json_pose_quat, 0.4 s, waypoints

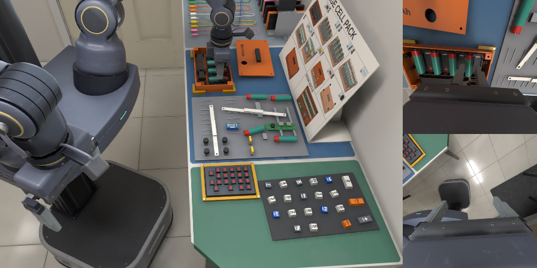R 327 -263 277, 0 0 -100, 0 -100 0, 110. L 343 391 44, 0 -1 -100, 45 -90 1, 25. Base. Camera 629 -432 777, -25 58 -77, 92 40 1
{"right": {"position": [0.327, -0.263, 0.277], "rotation": [0.001, 1.000, 0.000, -0.001], "gripper": 0.110}, "left": {"position": [0.343, 0.391, 0.044], "rotation": [0.003, 0.973, 0.229, 0.001], "gripper": 0.025}, "base": [0.000, 0.000, 0.000]}

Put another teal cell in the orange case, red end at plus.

{"right": {"position": [0.327, -0.262, 0.277]}, "left": {"position": [0.478, 0.366, 0.057], "rotation": [0.076, 0.979, 0.190, 0.015]}}
